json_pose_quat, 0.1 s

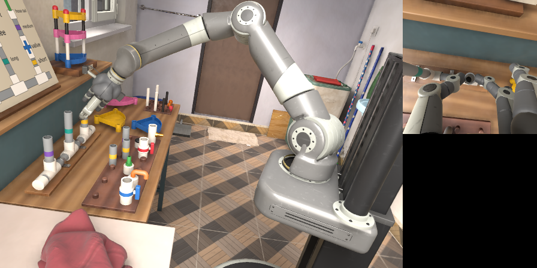R 834 24 115, 54 21 -82, 43 -90 5, 17, tips 0 -21 175, 30 95 176, 0 19 177, -30 95 176. Base. Camera 122 792 544, 29 -86 -42, -91 -38 15
{"arm": {"position": [0.834, 0.024, 0.115], "rotation": [0.045, -0.928, -0.219, -0.299], "gripper": 0.017, "thumb": [0.000, -0.021, 0.175], "index": [0.030, 0.095, 0.176], "middle": [0.000, 0.019, 0.177], "ring": [-0.030, 0.095, 0.176]}, "base": [0.000, 0.000, 0.000]}

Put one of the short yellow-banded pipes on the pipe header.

{"arm": {"position": [0.834, 0.024, 0.107], "rotation": [0.045, -0.928, -0.218, -0.298], "gripper": 0.002, "thumb": [0.000, 0.004, 0.163], "index": [0.030, 0.094, 0.177], "middle": [0.000, -0.021, 0.156], "ring": [-0.030, 0.094, 0.177]}}
